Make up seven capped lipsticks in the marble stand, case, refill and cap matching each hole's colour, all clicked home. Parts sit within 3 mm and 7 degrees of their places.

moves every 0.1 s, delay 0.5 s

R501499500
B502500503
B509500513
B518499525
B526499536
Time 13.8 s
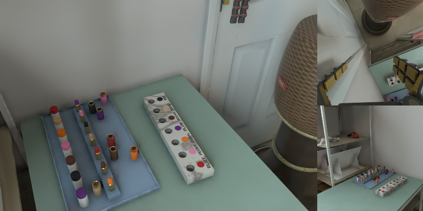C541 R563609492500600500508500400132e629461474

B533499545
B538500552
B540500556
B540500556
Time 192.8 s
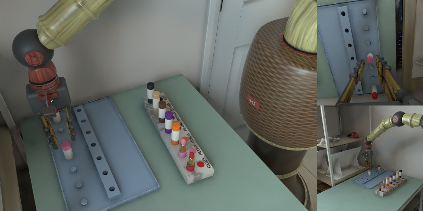C541 R436650389501600500407501463034e522530422

hold
R501509501
R502520501500500501465
R502525501
R500519501
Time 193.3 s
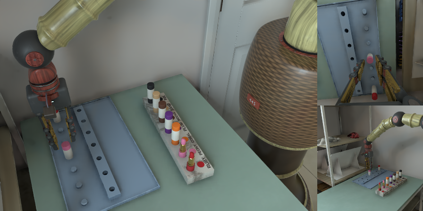C541 R436650388500600500407500463034e522531421

R501509501
R501502501
hold
hold
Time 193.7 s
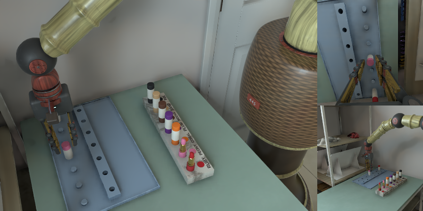C541 R436656389500600500407500463034e522533421

R501498501
hold
hold
hold
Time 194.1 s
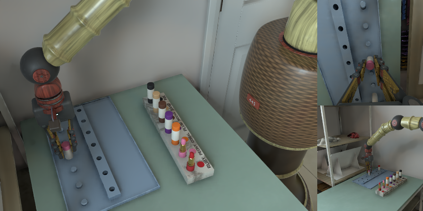C541 R436661389500600500407500463022e521537421

hold
R502487501
R505476500
R518468500
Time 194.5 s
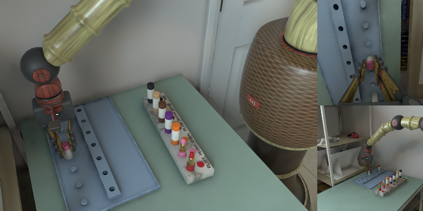C541 R436661389500600500407500463021e521537421

R534469500
R546472499
R552476498
R556482498
R556485498
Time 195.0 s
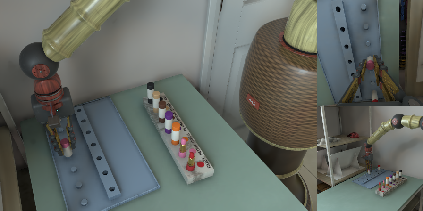C541 R436656388499600500407499463021e522533421

R556488498
R556488498
R557489498
R557490499
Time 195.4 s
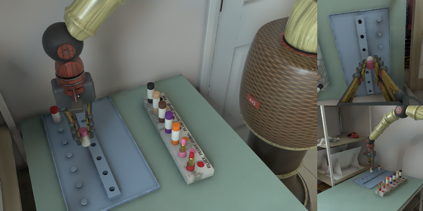C541 R456644388498600500407498463021e537509422

R557492499
R557493499
R554495499
R548496499
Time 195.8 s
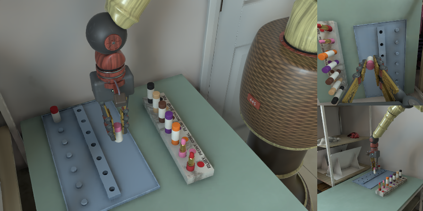C541 R477640387498600500407499463021e547499422

R536499499
R524501500
R511501501
hold
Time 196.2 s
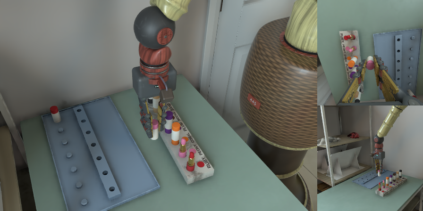C541 R501636386498600500407499463021e561488422

R500498501
R501498501
hold
hold
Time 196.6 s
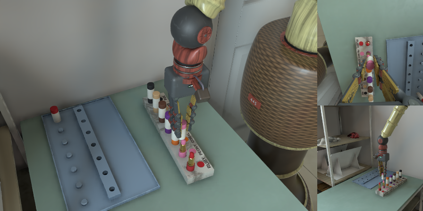C541 R518636386499600500407499463021e570484422

R501503501
R501508501
R501514501
R500517501
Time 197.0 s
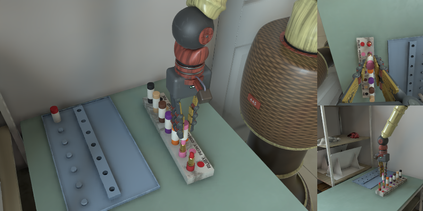C541 R518636386500600500407500463021e570484422

R500518501
R501516502
R501512502
R501507502
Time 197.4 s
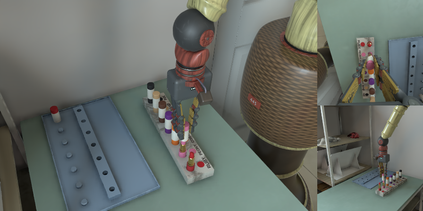C541 R519638386500600501407500463021e569485422

R500505501
R500504501
hold
hold
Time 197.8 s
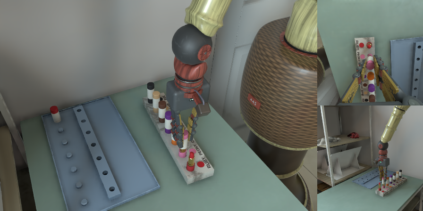C541 R518646386500600501407500463021e565489419

hold
hold
hold
R500502501
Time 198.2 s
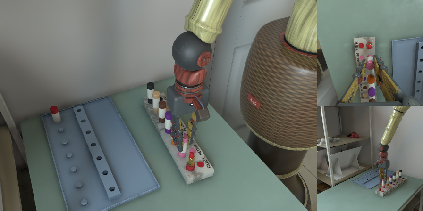C541 R518650386500600501407500463021e563492418

R500506501
R501508501
R501511502
hold
hold
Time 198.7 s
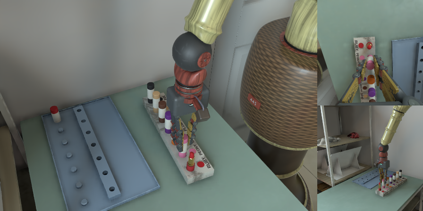C541 R518650386500600500407500463021e563492418

R502505502500500500513
R502501502
R502500502
hold
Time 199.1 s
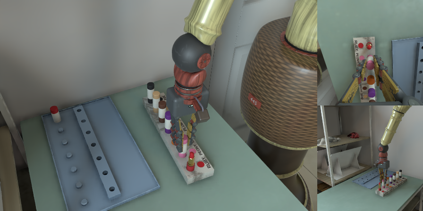C541 R518650386500600501407500463021e562493417

hold
hold
hold
hold
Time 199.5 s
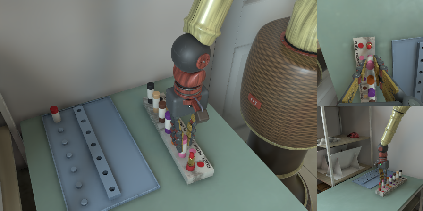C541 R518650386500600501407500463021e563492417

hold
hold
R500489501
R500478501
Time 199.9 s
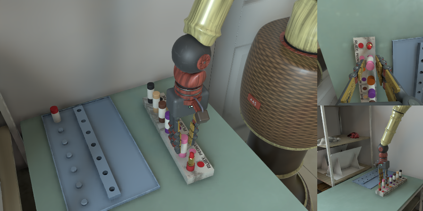C541 R518651386500600501407500463034e563492417

R500469501
R498468503
R486474507
R472483512
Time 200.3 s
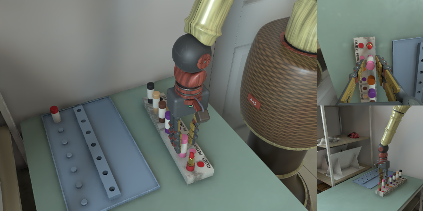C541 R519651386500600501407500463034e563492417

R459489517
R453493521
R451495522
R452496522
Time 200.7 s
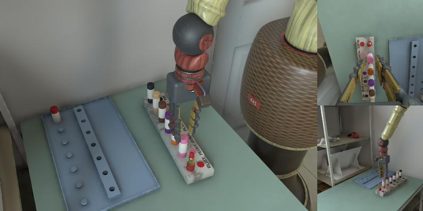C541 R518639387499600501407500463034e568486421

R452497521
R452498521
R451501522
R451501522
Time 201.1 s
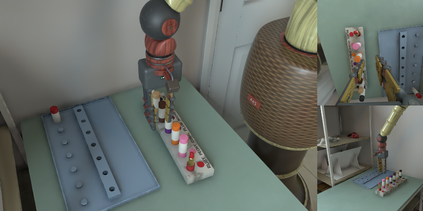C541 R500635393500600500407500463034e562486426

R452502521
R452503521
R452504521
R452505521
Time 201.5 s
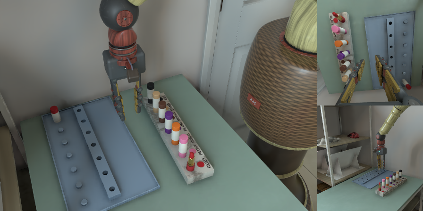C541 R479634402501600500407501463034e551492430

R452506521
R452508521
R453510520
R455513519
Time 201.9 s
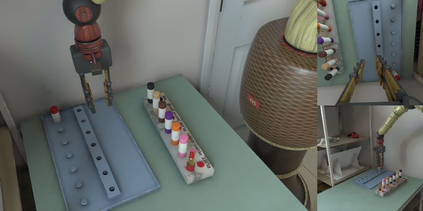C541 R457636410501600500407501463034e539501433

R459516517
R466517514500500501500
R479517509
R490514505
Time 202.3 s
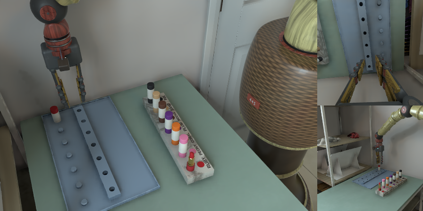C541 R436639419501600500407501463034e526515437

R498507501
hold
hold
hold
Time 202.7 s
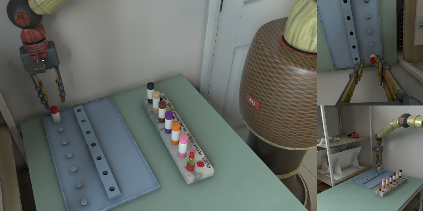C541 R419647426501600500407501463034e516534441

hold
hold
R502498499
R502497498
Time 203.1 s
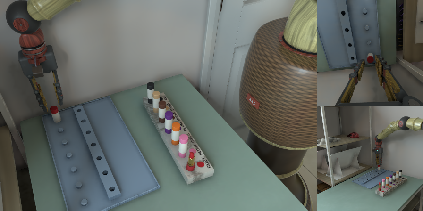C541 R417650427500600500407500463034e514540442

hold
hold
hold
R502509500
R502520500500500500465
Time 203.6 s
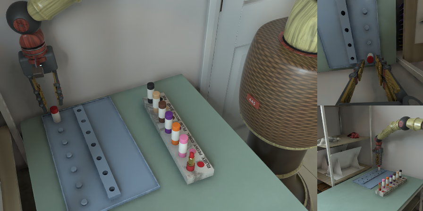C541 R417650427500600500407500463034e514540442

R502525500
R501519500
R502510500
hold
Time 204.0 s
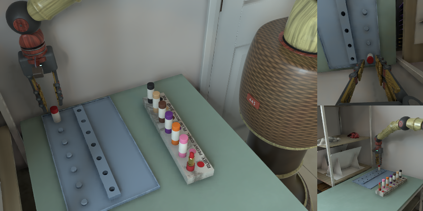C541 R417650426500600500407500463034e514540441

hold
hold
hold
hold
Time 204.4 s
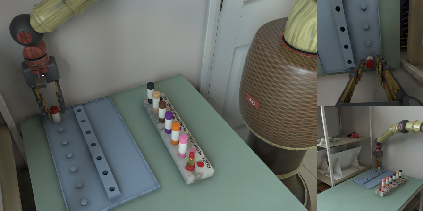C541 R417660426501600500407501463034e512546441

hold
hold
hold
hold
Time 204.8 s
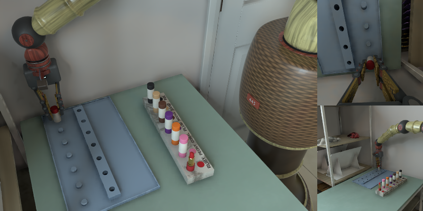C541 R417660426500600500407500463022e512547441

R502497500
hold
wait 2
R502487499
R505477498
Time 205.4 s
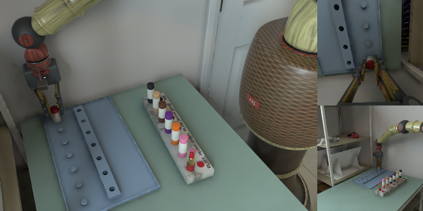C541 R417660426500600500407500463021e512547441

R517470492
R531473485
R541475479
R547479477
R550484475
